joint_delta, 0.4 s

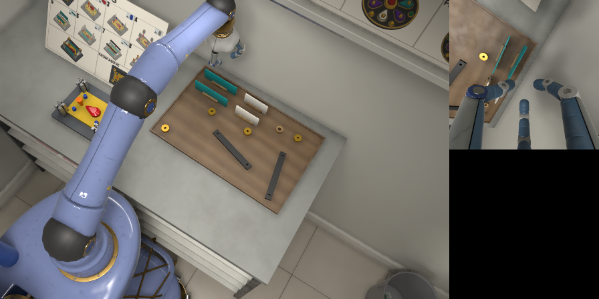R joints -5 53 -11 46 10 69 -2, 728 7 1037, 20 0 -98, 98 -2 20, 37, tips 0 -26 146, 23 14 147, -23 14 146. Torso joints 564. Base. Camera 36 -336 2079, 38 15 -91, 53 -85 7

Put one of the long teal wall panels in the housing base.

R504550504500502468503499t500501500i500500500m500500500 B500500500
